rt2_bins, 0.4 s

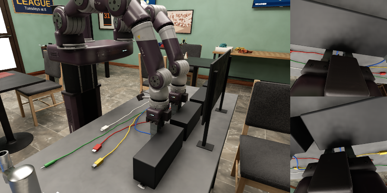R 506 -207 49, -1 0 -100, 0 -100 0, 34. L 506 -17 47, 0 -1 -100, 0 -100 1, 34. Base. Camera 756 -721 439, -47 80 -38, 86 51 1

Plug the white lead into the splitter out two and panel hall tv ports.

0 110 127 155 128 127 121 163 111 133 155 128 129 135 163 128 128 128
